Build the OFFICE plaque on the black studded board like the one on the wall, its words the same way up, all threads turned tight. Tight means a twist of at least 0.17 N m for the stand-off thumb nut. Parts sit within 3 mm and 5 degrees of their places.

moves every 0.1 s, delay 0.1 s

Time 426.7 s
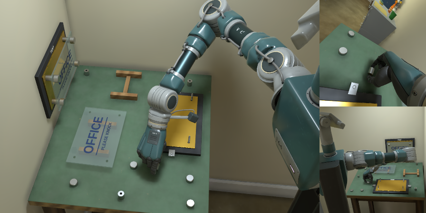C547 R499765430501600500469500405017t515526624i515572625m506544565r490542558l478540552e547683515

Rm500500506l500500503
Rr500500504
Rr500500502l501500502
Rr500500502
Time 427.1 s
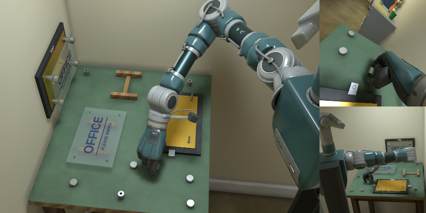C547 R499765430501600500469500405026t515519624i515575625m506544574r490540564l478539557e547683515

R501494499499499500500r500500502l501500502
R501484499499495499500
R501482499498488496500l500500501
R500488499496478491500
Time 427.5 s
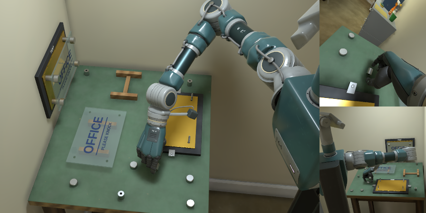C547 R499761430502600499474499404026t515518624i515575625m506544574r490540566l479539559e548682515

R499495498495470488500
R498496498496467486500
R499497497498467486500e464520475
R499497497501467486500
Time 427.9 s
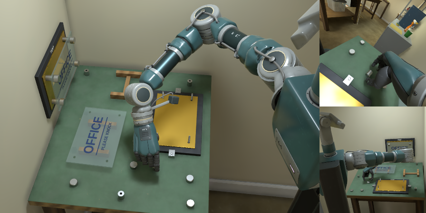C547 R499759430520598498514495401026t515518624i515575625m506544574r490540566l479539560e540687511

R500497497504466486500
R500498497507466486500
R500498496510466487500
R501499496513465489500e461508452
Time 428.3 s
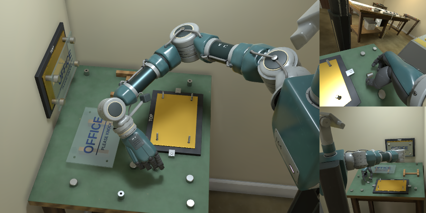C547 R499758430536592516556492418026t515518624i515575625m506544574r490540566l479539560e524694497

R502499495515465492500e464502452
R503499495516465494500e466493452
R503500496515469497500e472488458
R502501497512476499500e479485467
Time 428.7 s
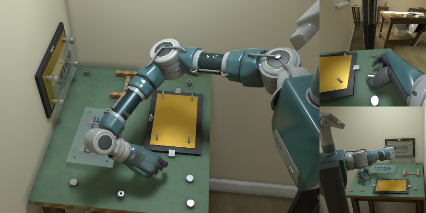C547 R499757430530582550588497453026t515518624i515575625m506544574r490540566l479539560e509696478

R502502499507485500500
R502500499503493500500
hold
hold
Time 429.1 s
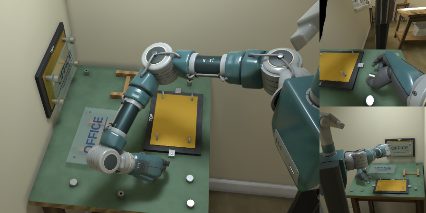C547 R499757430519576561595500470026t515518624i515575625m506544574r490540566l479539560e503692469

R501500499
hold
hold
R501501500
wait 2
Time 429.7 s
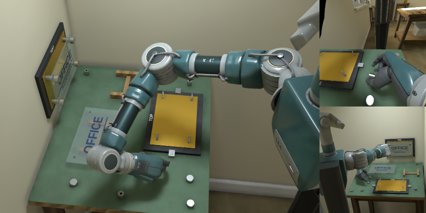C547 R499757430520577561595500470026t515518624i515575625m506544574r490540566l479539560e503692469

hold
R501499502488502496500e501490509
R501499504476504493500
R500498507467506493500
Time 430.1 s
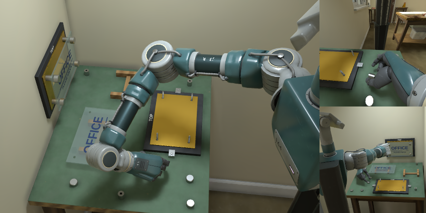C547 R499758430523582553595494468026t515518624i515575625m506544574r490540566l479539560e503691470

R501499507463506495500e522501539
R501498506462506500500e526499541
R502498505462506505500e529498541
R503499505463506510500e536502542
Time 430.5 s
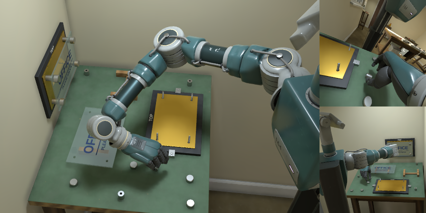C547 R499758431529596504592474470026t515518624i515575625m506544574r490540566l479539560e511690485

R504500505465506514500
R505501505467506519500
R505502504469507522500
R505502504473507525500
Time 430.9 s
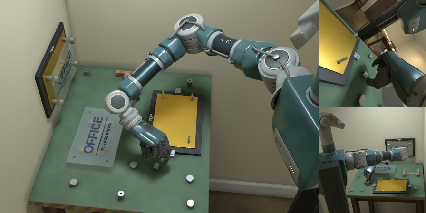C547 R500758431506590456594480473026t515518624i515575625m506544574r490540566l479539560e527689502

R505502503478506525500
R504501502487504517500
hold
hold
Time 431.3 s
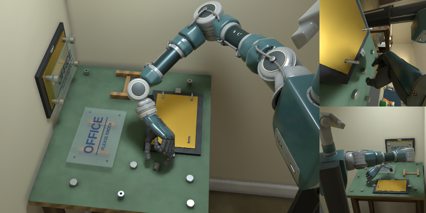C547 R500758431479573435595500469026t515518624i515575625m506544574r490540566l479539560e542685512

hold
R500507499500496500500t500503500i500497500
R500513499500494500500t500505500i500495500
R501516498500495500500t500505500
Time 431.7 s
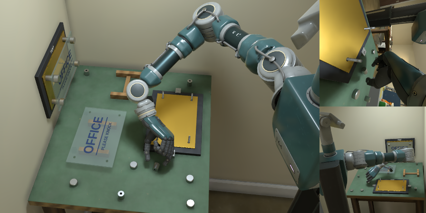C547 R500760431481573434596500472024t515520624i515574625m506544574r490540566l479539560e542686512

R501513499t500504500i500495500
R502509499t500504500i500495500
R501506500t500504500i500495500
Rt500504500i500495500
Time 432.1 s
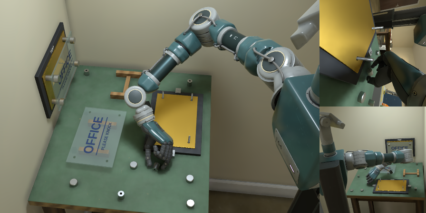C547 R500765431483573434597499475016t515525624i515568625m506544574r490540566l479539560e540689510

R501501499t500504500i500495500
Rt500504500i500495500
Rt500504500i500495500
Rt500504500i501495500
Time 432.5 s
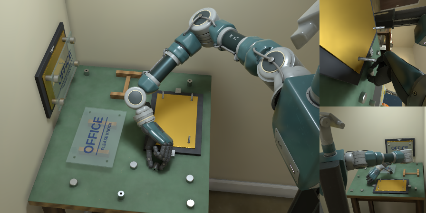C547 R500765431483573434597499475008t515530624i515562626m506544574r490540566l479539560e539689510

Rt500505500i501494500
Rt500504499i500496499r500500499
Rt501508497i501492497m500500498r500500497l500501498
R501498499t501511496i501489495m500500497l501500497
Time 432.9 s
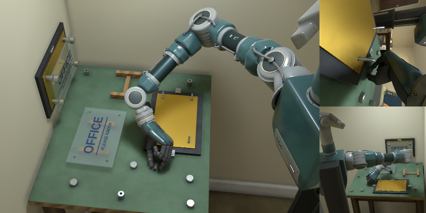C547 R500765431483573434597499475006t515531625i515560626m506544574r490540566l479539559e540689510

R502488496501501498500t501507498i501494498m500500497r500500497l501501497
R504477493503504495500t501505499i501496499m500500497r500500497l501501498
R504478491509511487500m500500497r500500497l500500498
R504487490514517479500m500500497r500500497l500500498e493497497
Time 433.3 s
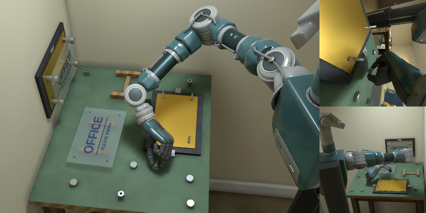C547 R501760430484576437595495471006t515531624i516560626m506544570r490540562l479540556e540688510

R502494490516520474500t500506498i500494498m500500497r500501498l500500498e487499493
R501495491516521473500t501507498i501493498m500500497r500501498l500501498
R501496491516521473500t500509498i501491497m500500497r500501498l500501498
R502496491517521474500t501510498i502490497m500500497r500501498l500501498
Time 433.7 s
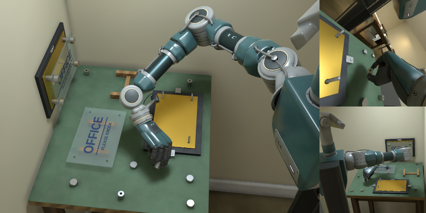C547 R501758427500591458577474443006t515531624i516560625m507544566r490541559l479540553e536687508

R501497492518521474500t501511497i502489496r500501498l500501498
R500498493518521474500t501512496i502488496m500501498
R500499493517521474500r499501498
R500499492517520474500e488500491
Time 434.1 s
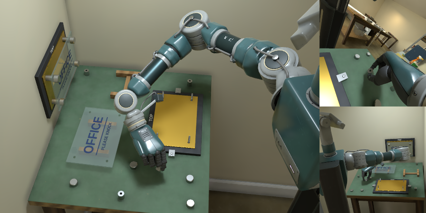C547 R502757425526594478545468417005t515532624i516559625m507545564r490542557l478542551e531689505

R501499492518520474500t501508498i501492498m500500499
R500500492518520474500t501505499i500496499m500499500
R501503493518520474500m500499501r500500501l501500501
R501505494518520475500m500499502r500500502
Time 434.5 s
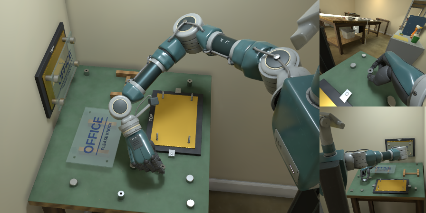C547 R503757422555583489509480402006t515531624i516560626m507545563r490542556l478542551e527689501

R501510495515516480500m500500502l501499502
R501513497510511486500
R501510499505505493500
R501504500
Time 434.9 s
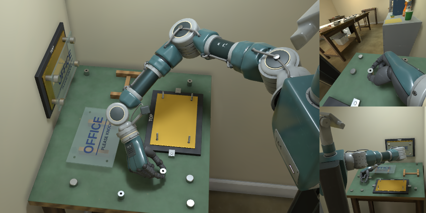C547 R504761421573568490487499401006t515531624i515560626m507544565r490542558l479541553e524691498

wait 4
R501499499
hold
hold
R501502499
R501506499500501500500e497501497
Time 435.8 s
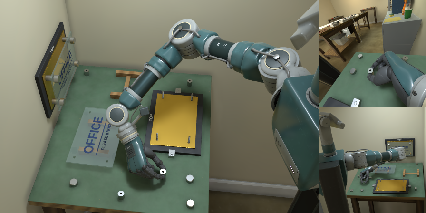C547 R504761421573568490487500401006t515531624i515560626m507544565r490542558l479541553e523692498

R501508500
R501507500500500500500
hold
R501502499
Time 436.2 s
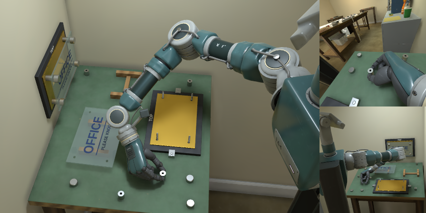C547 R503764421573568490486500401006t515531624i515560626m507544565r490542558l479541553e523692497

hold
hold
hold
Rt500503499i500497499
